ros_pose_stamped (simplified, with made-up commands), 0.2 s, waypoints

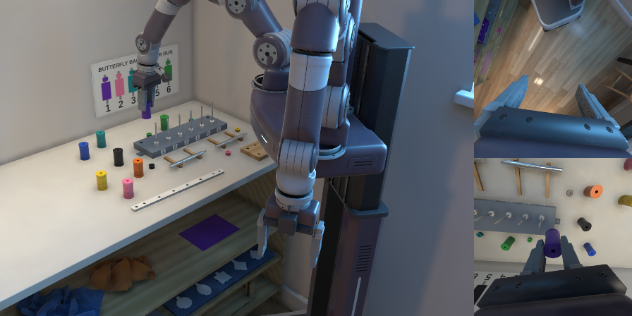R 416 -488 990, 8 -6 -100, 64 77 0, 32. L 182 403 1038, -1 -1 -100, -87 50 0, 94. Base. Camera 471 1184 1704, -19 -85 -48, -98 20 4
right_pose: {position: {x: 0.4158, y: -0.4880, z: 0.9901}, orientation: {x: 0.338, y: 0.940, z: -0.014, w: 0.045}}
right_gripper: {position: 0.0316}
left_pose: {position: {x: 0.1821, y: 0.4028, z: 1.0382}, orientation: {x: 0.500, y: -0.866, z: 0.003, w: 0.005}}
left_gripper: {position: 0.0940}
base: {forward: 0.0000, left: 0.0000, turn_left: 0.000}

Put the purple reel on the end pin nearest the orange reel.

right_pose: {position: {x: 0.3900, y: -0.5072, z: 0.9813}, orientation: {x: 0.370, y: 0.928, z: -0.018, w: 0.041}}
right_gripper: {position: 0.0247}
left_pose: {position: {x: 0.1820, y: 0.4024, z: 1.0384}, orientation: {x: 0.500, y: -0.866, z: 0.003, w: 0.005}}
